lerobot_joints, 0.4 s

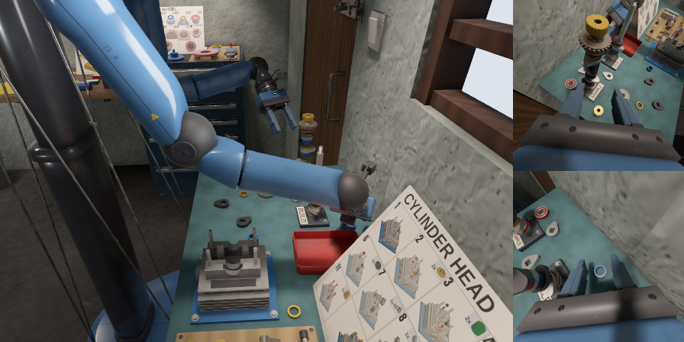R joints 1 21 54 43 -61 100, 611 -91 53, 31 59 -74, 88 -47 0, 44. L joints 22 -7 106 50 -91 101, 451 183 168, 37 -68 -63, -87 -48 0, 50. Torso joints 836. Base. Camera 365 -721 589, -1 84 -54, 100 -1 -2
{"right_j1.pos": 0.9, "right_j2.pos": 20.8, "right_j3.pos": 54.4, "right_j4.pos": 43.2, "right_j5.pos": -61.1, "right_j6.pos": 99.9, "right_grip.pos": 46, "left_j1.pos": 22.3, "left_j2.pos": -7.1, "left_j3.pos": 106.3, "left_j4.pos": 50.2, "left_j5.pos": -90.9, "left_j6.pos": 101.4, "left_grip.pos": 54, "t1.pos": 836.2, "forward.pos": 0.0, "left.pos": 0.0, "turn_left.pos": 0.0}

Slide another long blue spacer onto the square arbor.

{"right_j1.pos": 1.0, "right_j2.pos": 20.7, "right_j3.pos": 54.6, "right_j4.pos": 43.2, "right_j5.pos": -61.2, "right_j6.pos": 99.9, "right_grip.pos": 46, "left_j1.pos": 25.0, "left_j2.pos": -3.6, "left_j3.pos": 96.0, "left_j4.pos": 50.1, "left_j5.pos": -88.2, "left_j6.pos": 94.5, "left_grip.pos": 54, "t1.pos": 836.3, "forward.pos": 0.1, "left.pos": -0.1, "turn_left.pos": 0.0}
